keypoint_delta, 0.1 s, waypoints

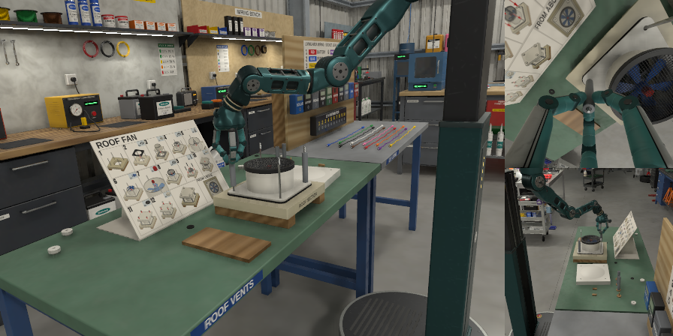R -79 261 1107, -1 100 -1, 95 1 -32, 11, tips 0 -13 151, 12 7 151, -13 7 151. Base. Camera 1233, -2 26 97, 100 6 0

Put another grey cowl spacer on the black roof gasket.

R500510502510500496489500503t500516491i484488489m517486488 B500500500
